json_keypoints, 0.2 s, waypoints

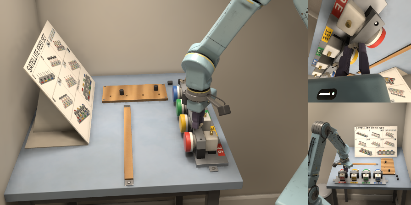R 465 118 93, 1 0 -100, -5 100 0, 19. Base. Camera -3 929 692, 53 -69 -49, -80 -61 -1
{"arm": {"points": [464.4, 117.6, 212.9, 466.1, 98.2, 92.9, 464.1, 137.0, 92.8]}, "base": [0.0, 0.0, 0.000]}

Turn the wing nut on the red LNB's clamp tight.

{"arm": {"points": [467.2, 118.0, 212.9, 463.9, 98.8, 92.9, 470.8, 136.9, 92.9]}, "base": [0.0, 0.1, 0.000]}
